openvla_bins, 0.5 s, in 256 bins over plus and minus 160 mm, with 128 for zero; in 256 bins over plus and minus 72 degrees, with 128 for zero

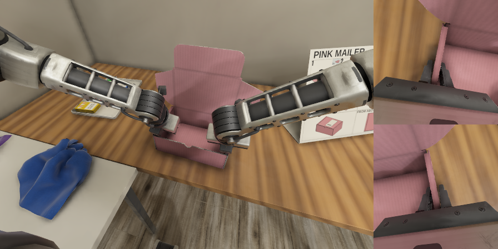R 138 63 516, 25 32 91, 94 14 -31, 18. L -74 15 566, 6 28 96, 94 31 -15, 18. Base. Head 14 45. Camera 432, 0 -71 -71

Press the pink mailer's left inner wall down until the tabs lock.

128 128 128 128 128 128 42 128 126 126 128 128 128 43 128 128 128 128 128
